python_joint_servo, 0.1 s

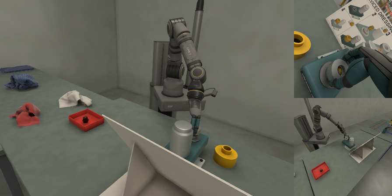R joints 36 18 38 119 -68 25 79, 507 -41 963, -1 0 -100, 91 -41 -1, 49, tips 13 7 105, 18 68 105, 3 68 105. Torso joints 577. Base. Camera 1006 -305 1308, -91 13 -38, 13 99 3
arm.servo_j([0.632, 0.315, 0.659, 2.082, -1.189, 0.441, 1.386])
arm.gripper.move(0.049)
arm.move_thumb(0.013, 0.007, 0.105)
arm.move_index(0.018, 0.068, 0.105)
arm.move_middle(0.003, 0.068, 0.105)
torso.move(0.577)
base.move(0.000, 0.000, 0.000)

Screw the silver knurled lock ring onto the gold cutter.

arm.servo_j([0.667, 0.358, 0.699, 2.026, -1.068, 0.495, 1.251])
arm.gripper.move(0.034)
arm.move_thumb(0.014, 0.026, 0.103)
arm.move_index(0.017, 0.057, 0.104)
arm.move_middle(0.004, 0.061, 0.104)
